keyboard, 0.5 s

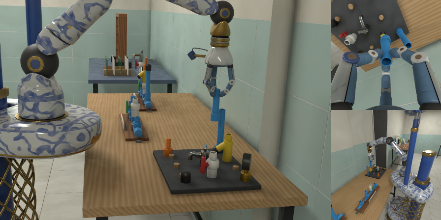R 175 261 1284, 0 100 1, 77 -1 64, 15, tips 0 -15 144, 14 8 144, -13 8 144. Base. Camera 1259, 1 25 97, 100 -3 0

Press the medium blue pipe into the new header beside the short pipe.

> a65 r2 w103
